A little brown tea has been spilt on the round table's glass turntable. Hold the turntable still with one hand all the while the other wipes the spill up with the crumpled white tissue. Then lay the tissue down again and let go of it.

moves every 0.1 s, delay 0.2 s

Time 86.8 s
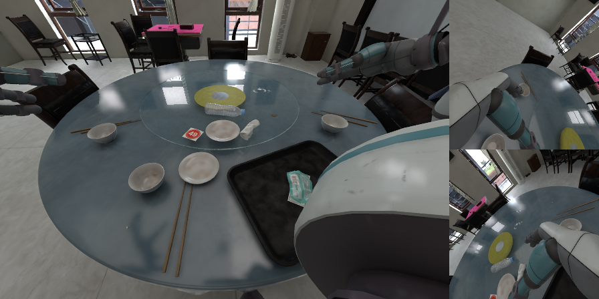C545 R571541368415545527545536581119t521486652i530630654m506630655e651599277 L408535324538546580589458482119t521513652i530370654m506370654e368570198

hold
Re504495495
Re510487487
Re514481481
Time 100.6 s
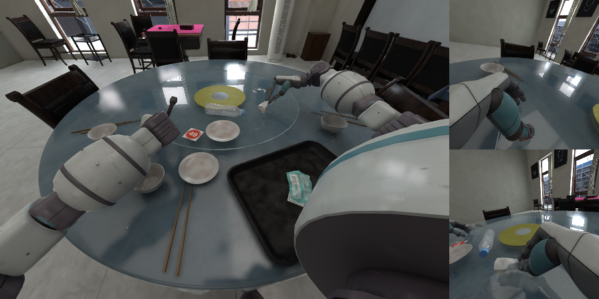C545 R558598445441573465432479570000t521548654i530563655m507561654e632573338 L435605389514570569597504476062t521483654i530401655m506401654e395584247

hold
hold
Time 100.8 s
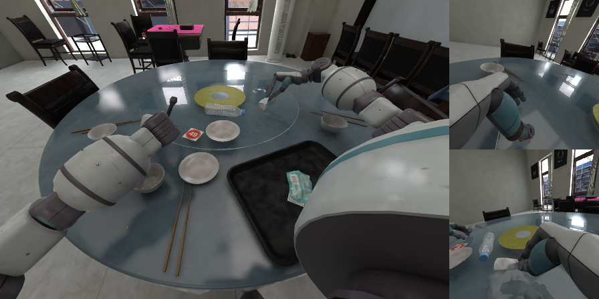C545 R558595445441573466432479570000t521548654i530563655m507561654e632572338 L435605389515570569597504476062t521483654i530401655m506401654e395584247

hold
hold
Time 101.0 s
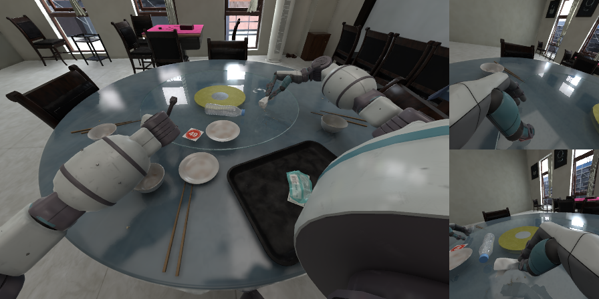C545 R558594445441573466432479571000t521548654i530563655m507561654e632572338 L435605389515570569597504476062t521483654i530401655m506401654e395584247

hold
hold
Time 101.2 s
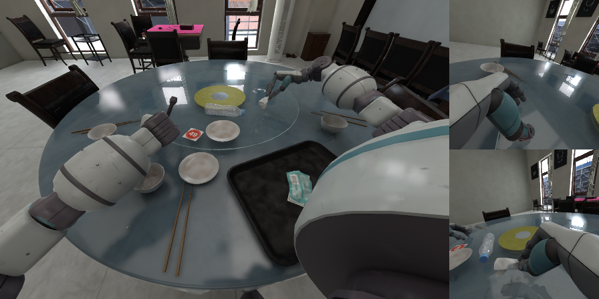C545 R558594445441573466432479571000t521548654i530563655m507561654e632572338 L435605389515570569597504476062t521483654i530401655m506401654e395584247

hold
hold
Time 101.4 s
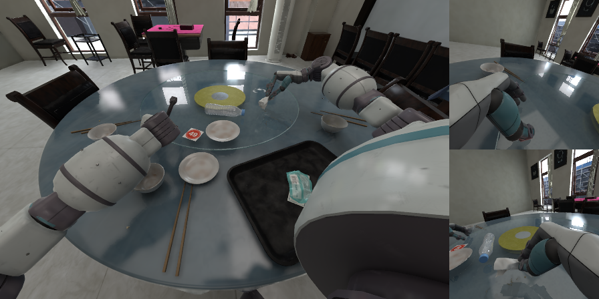C545 R558594445441573466432479571000t521548654i530563655m507561654e632572338 L435605389515570569597504476062t521483654i530401655m506401654e395584247

hold
hold
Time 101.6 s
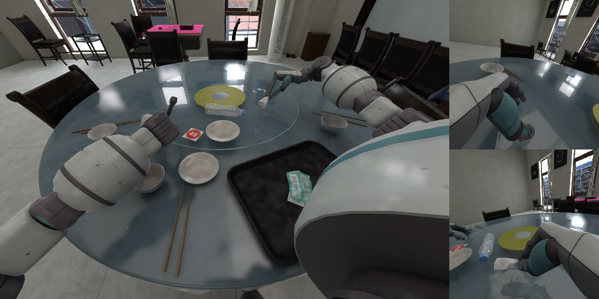C545 R558594445441573466432479571000t521548654i530563655m507561654e632572338 L435605389515570569597504476062t521483654i530401655m506401654e395584247

hold
R499502500
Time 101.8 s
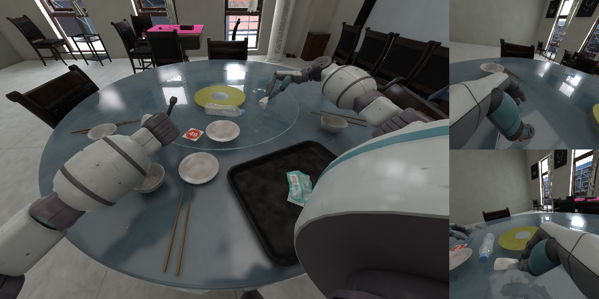C545 R558595445441573466432479571000t521548654i530563655m507561654e632572338 L435605389515570569597504476062t521483654i530401655m506401654e395584247

R499503494
R498506487
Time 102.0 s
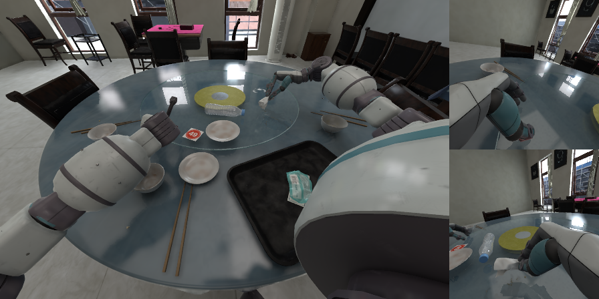C545 R558595445441573466432479571000t521548654i530563655m507561654e632572338 L435605389515570569597504476062t521483654i530401655m506401654e395584247

R497508479e511513482
R496511475e513515477 Lm498498501
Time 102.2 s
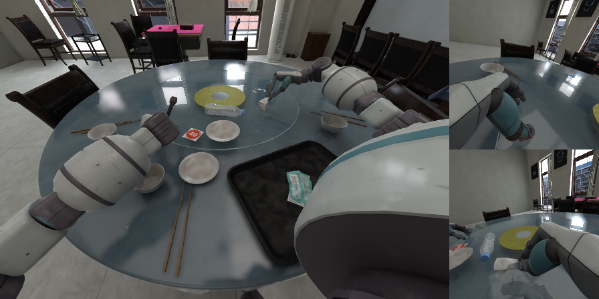C545 R558595442441573466432479571000t521548654i530563655m507561654e634574336 L435605389515570569597504476062t521483654i530401655m506401654e395584247

R496513474500500500500
R496515476
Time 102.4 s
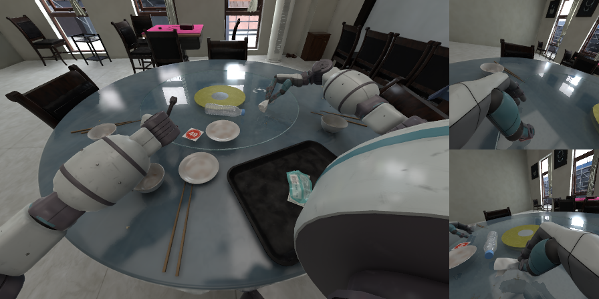C545 R557597438441573466432479571000t521548654i530563655m507561654e635575333 L435605389515570569597504476062t521483654i530401655m506401654e395584247

R499518479
R502518482
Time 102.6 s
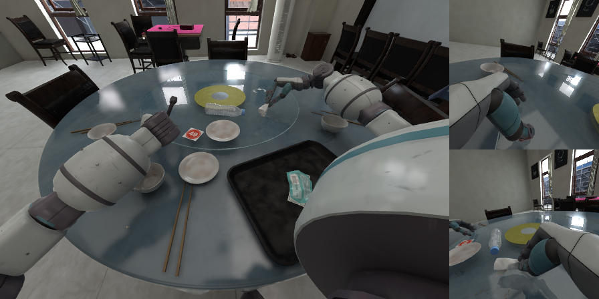C545 R556600432441574466433479571000t521548654i530563655m507561654e639581326 L435605389515570569597504476062t521483654i530401655m506401654e395584247

R505512479
R508505475
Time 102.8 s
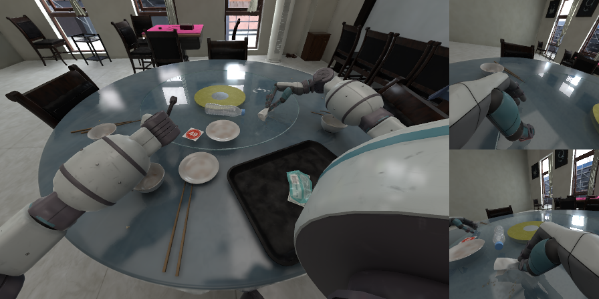C545 R557603428441574466433479571000t521548654i530563655m507561654e639583324 L435605389515570569597504476062t521483654i530401655m506401654e395584247

R513501474e512507474
R518501477
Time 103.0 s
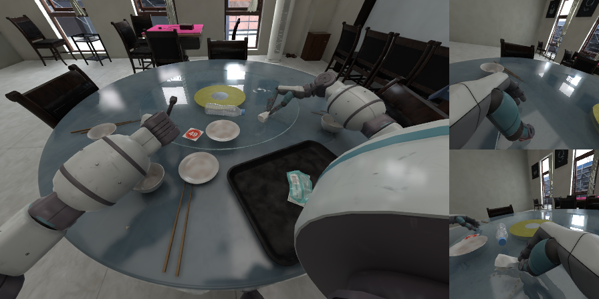C545 R558605422441573466433478571000t521548654i530563655m507561654e642587317 L435605389515570569597504476062t521483654i530401655m506401654e395584247

R522501481
R525501485 Lm498499502
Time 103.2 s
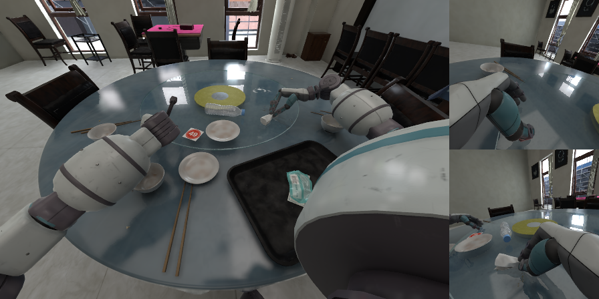C545 R561605418441573466433478571000t521548654i530563655m507561654e643588314 L435605389515570569597504476062t521483654i530401655m506401654e395584248

R526501488
R527501490
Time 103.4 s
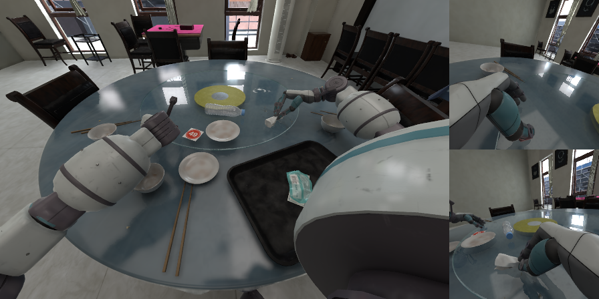C545 R566605414441573466433478571000t521548654i530563655m507561654e645589309 L435605389515570569597504476062t521483654i530401655m506401654e395584247

R529501495
R529501502e504495497
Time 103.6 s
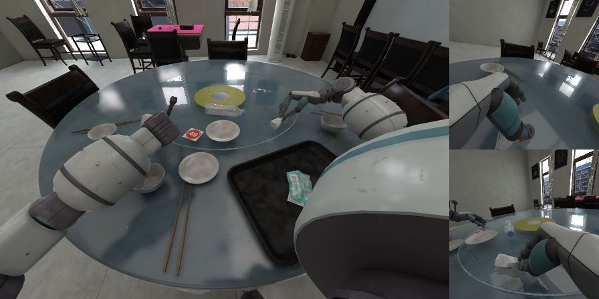C545 R571605412441573466433478571000t521548654i530563655m507561654e646590306 L435605389515570569597504476062t521483654i530401655m506401655e395584247

R525501511500500499500
R521501518 Lm498498501
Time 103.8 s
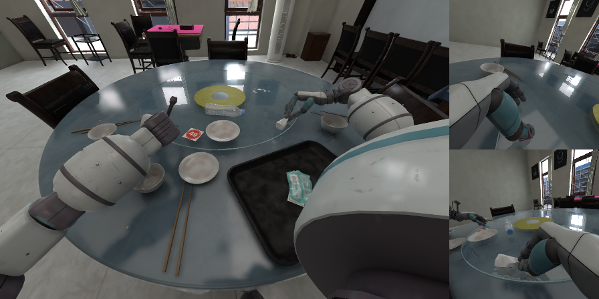C545 R579605411441573466433478571000t521548654i530563655m507561654e647590303 L435605389514570569597504476062t521483654i530401655m506401655e395584248

R518500524 Lm498498500
R515501525
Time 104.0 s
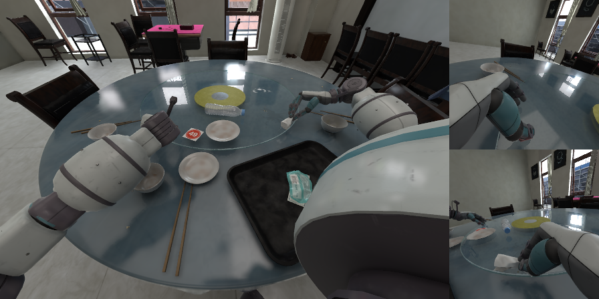C545 R584605415441574467433478571000t521548654i530563655m507561654e647589306 L435605389514570569597504476062t521483654i530401655m506401655e395584248

R507501525
R496501521
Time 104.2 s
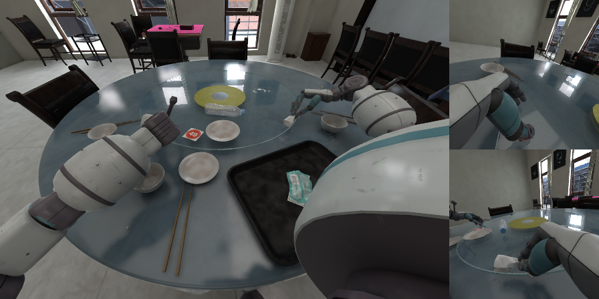C545 R588605420441573466433478571000t521548654i530563655m507561654e646587311 L435605389514570569597504476062t521483654i530401655m506401654e395584247

R483501512e497494510
R474501503500500500500
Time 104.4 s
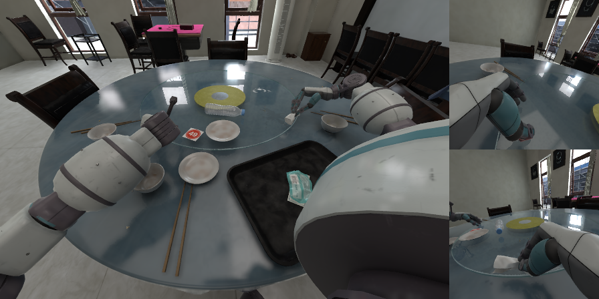C545 R588605423441573466433479571000t521548654i530563655m507561654e645586313 L435605389514570569597504476062t521483654i530401655m506400654e395584247

R471501502
R472501508
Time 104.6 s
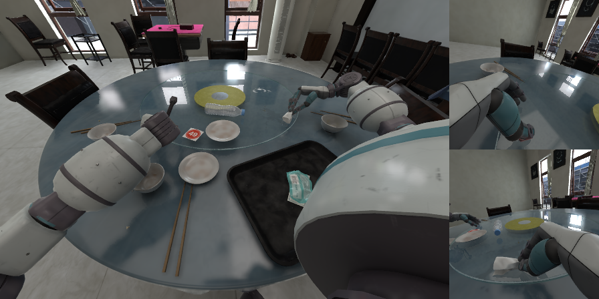C545 R584605425442574466432479571000t521548654i530563655m507561654e644584316 L435605389514571569597504476062t521483654i530401655m506401654e396584247

R474501515
R476501519
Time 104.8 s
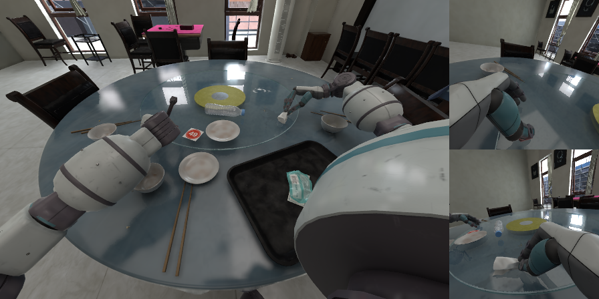C545 R576605426441573466432479570000t521548654i530563655m507561654e642585318 L435605389515570569597504476062t521483654i530401655m506400654e395584248

R479500523t504532486i499478490m500492496e490489522
R482501525t504534486e489488523
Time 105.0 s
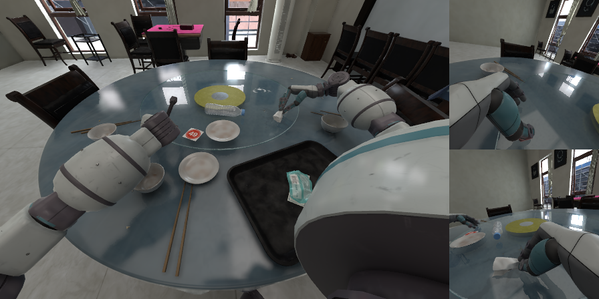C545 R571605430441573466432479570000t521548654i530563655m507561654e640583322 L435605389515570569597504476062t521483654i530401655m506400654e395584247

R485501527t504535484i499476489m500491495e487488525
R487502528t504535485e486486526 Lm498499502
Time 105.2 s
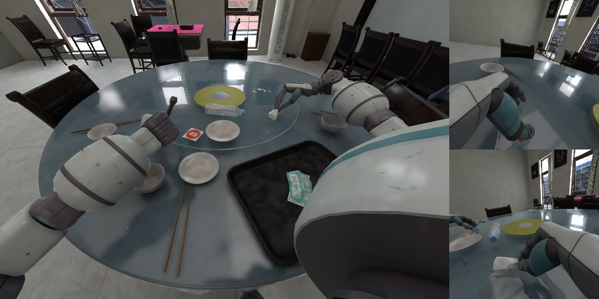C545 R568605433441573466432479570000t521548654i529563655m507561654e639582324 L435605389515570569597504476062t521483654i530401655m506400654e395584247

R489501530
R492501530
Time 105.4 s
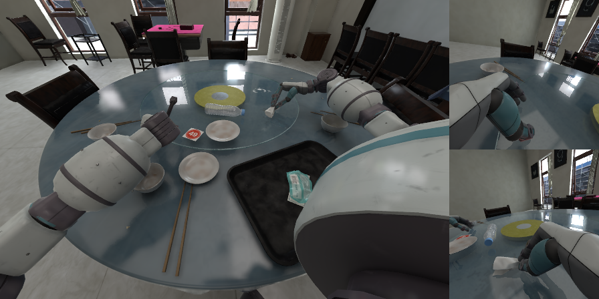C545 R566605439441573466432479570000t521548654i529563655m507561654e636579330 L435605389515570569597504476062t521483654i530401655m506400654e396584247

R495502531
R497502530500500500500e480479528
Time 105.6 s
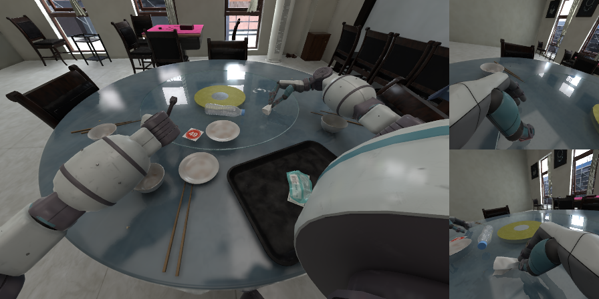C545 R563605447441573466432479570000t521548654i529564655m507561654e631574339 L435605389514570569597504476062t521483654i530401655m506401655e395584248

R499501526e481481525
R500500521e484487518 Lm498498501
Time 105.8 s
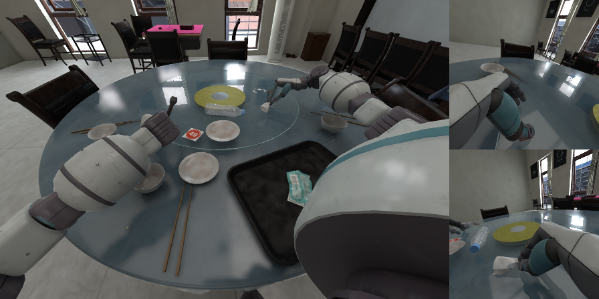C545 R563605452441573466432479570000t521548654i529564655m507561653e629572342 L435605389514570569597504476062t521483654i530401655m506401655e395584248

R500500518
R500495515 Lm498498500
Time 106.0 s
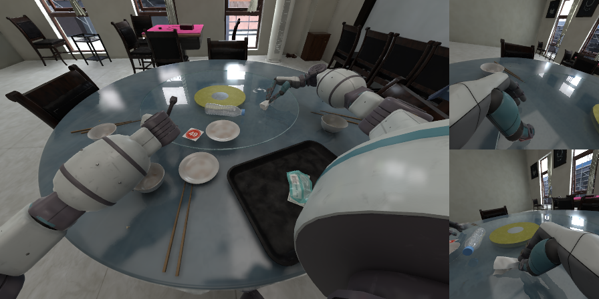C545 R563605457441573465432479570000t521548654i529564655m507561654e622567349 L435605389514570569597504476062t521483654i530401655m506401655e396584247

R499484513t504533486i499477490m500492496
R499477509t504530488i499479491m500493497
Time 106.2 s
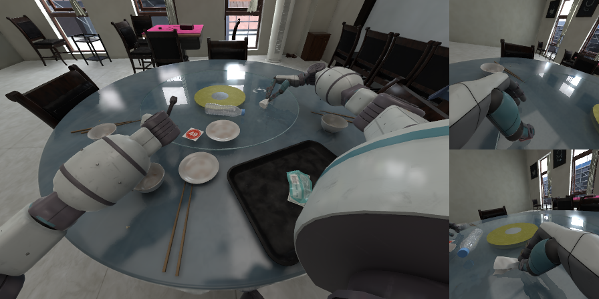C545 R563604460441573465432479570000t521548654i529564655m507561654e619566352 L435605389514571569597504476062t521483654i530401655m506401655e395584247

R499478506t503523492i499484494m500495498
R499485504t502518494i499488495m500497499
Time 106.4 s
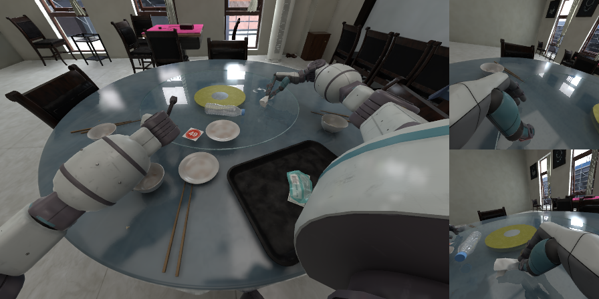C545 R563600462441573466432479571000t521548654i530563655m506561653e618565353 L435605389514571569597504476062t521483654i530401655m506401654e396584247

hold
R500499501
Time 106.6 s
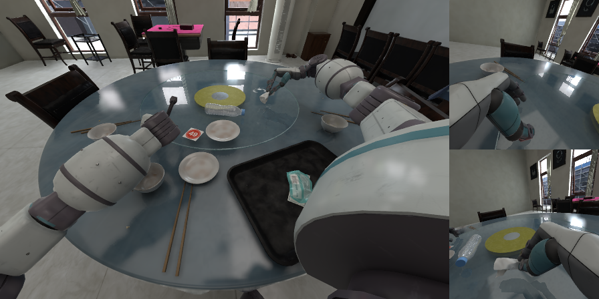C545 R563595463441573466432479571000t521548654i530563655m506561654e617563354 L435605389515570569597504476062t521483654i530401655m506401654e396584248

hold
Lm498498502
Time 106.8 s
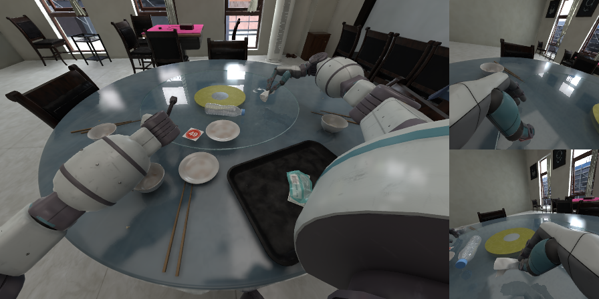C545 R563595463441573466432479571000t521548654i530564655m506561654e617562354 L435605389515570569597504476062t521483654i530401655m506401654e396584247

hold
hold
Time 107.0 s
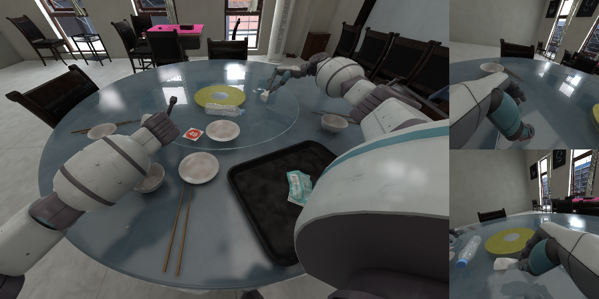C545 R563594463441573466432479571000t521549654i530564655m506561654e617562354 L435605389515570569597504476062t521483654i530401655m506401654e395584247

hold
hold
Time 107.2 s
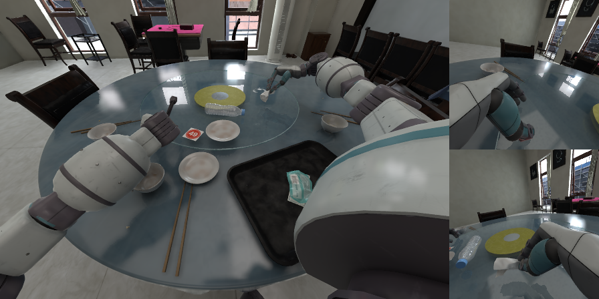C545 R563594463441573466432479571000t521549654i530564655m506561654e617562354 L435605389515570569597504476062t521483654i530401655m506401655e395584247

hold
hold
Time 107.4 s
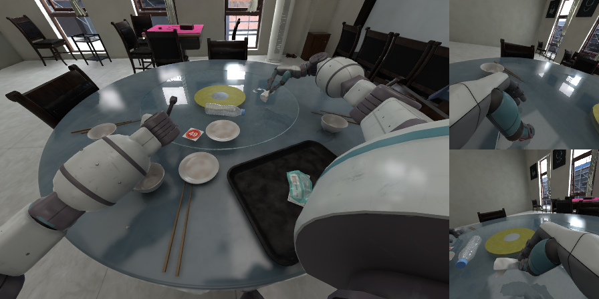C545 R563594463441573466432479571000t521549654i530564655m506561654e617562354 L435605389514570569597504476062t521483654i530401655m506401655e395584247

hold
hold
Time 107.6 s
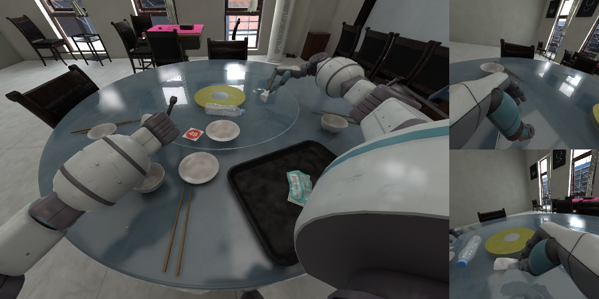C545 R563594463441573466432479571000t521549654i530564655m506561654e617562354 L435605389514570569597504476062t521483654i530401655m506401655e395584247

R497501495
R495501490e513504489
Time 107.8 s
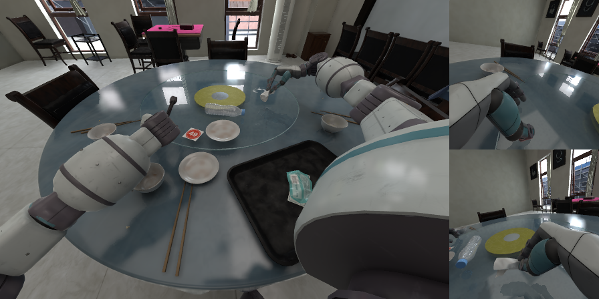C545 R563594463441573466432479571000t521549654i530564655m506561654e617562354 L435605389514570569597504476062t521483654i530401655m506401655e395584247

R494501485e515511485
R492502481t502519494i499486495m501496498e515520482
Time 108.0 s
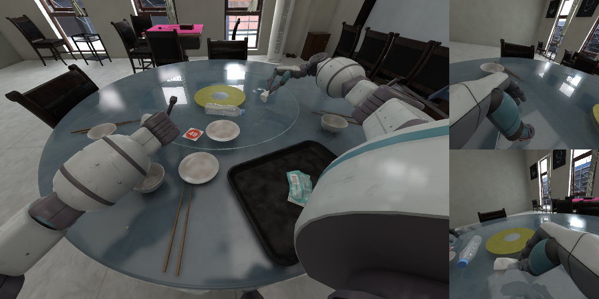C545 R562595461441574466432479571000t521549654i530564655m506561654e620562352 L435605389514570569597504476062t521483654i530401655m506401655e395584247

R492502477e516524479
R490501472t502523491i498483493m501495497 Lm498498501
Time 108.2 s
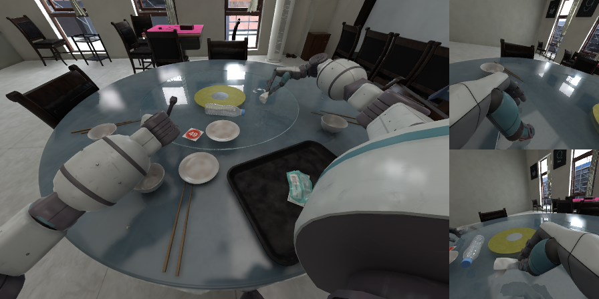C545 R560595457441574466432479571000t521549654i530564655m506561654e624566348 L435605389515570569597504476062t521483654i530401655m506401655e395584247

R487500465499499500500t503526490i498482493m500494497
R485501460t503529488i499480491m500493496
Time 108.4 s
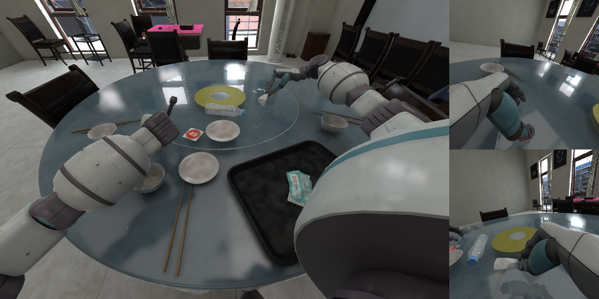C545 R559595453441574466432479571000t521548654i531564655m506561654e625569346 L435605389515570569597504476062t521483654i530401655m506401655e395584247

R484501458t504532487i500477490m501492496 Lm498499500
R483502458499499501500t505535485i500475489m501491495e515523470
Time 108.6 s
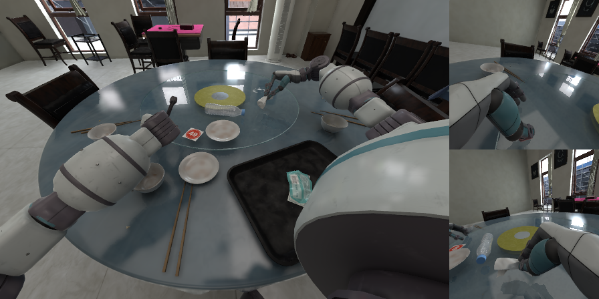C545 R556595445442574466432479570000t520549654i529564655m506561654e629574340 L435605389514570569597504476062t521483654i530401655m506400655e395584247

R483502459499498501500e513519472
R483502458e511518473
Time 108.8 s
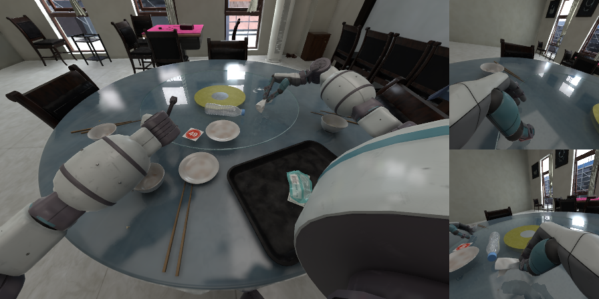C545 R553595436442574466432479570000t520549654i528564655m506562654e633580333 L435605389515570569597504476062t521483654i530401655m506400654e395584247

R482501458e510517473
R482502458e510516473
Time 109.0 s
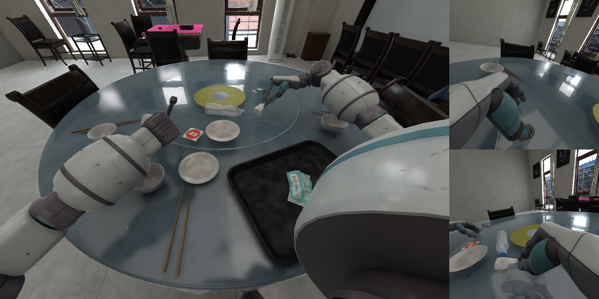C545 R549595427442573465431479570000t521549654i531563655m505561653e636584327 L435605389515570569597504476062t521483654i530401655m506400654e395584247

R483504459e509514474
R484506461499498501500
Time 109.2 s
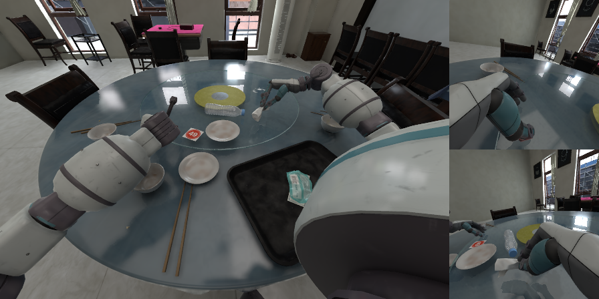C545 R546595418442573465431479569000t521549654i531563655m505561653e639588321 L435605389515570569597504476062t521483654i530401655m506400654e396584247

R485510465 Lm497499502
R487514472
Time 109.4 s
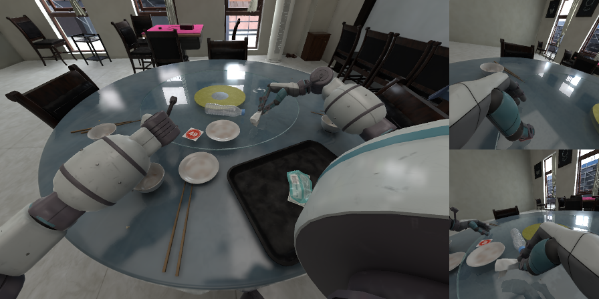C545 R542596407442573464431479569000t521549654i531563655m505561653e642592312 L435605389515570569597504476062t521483654i530401655m506400654e395584247

R491517480t504532486i497478490m502492496
R495517488t503526490i498483493m502494497 Lm498499501
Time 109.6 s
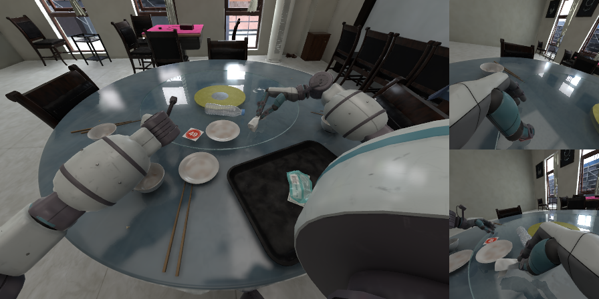C545 R539599400442573464430479568000t521549654i531563655m505561653e642595308 L435605389515570570597504476062t521483654i530401655m505400655e395584248

R497514495t502519493i498487495m501496498
R499510499t502518494i497488495m501496498
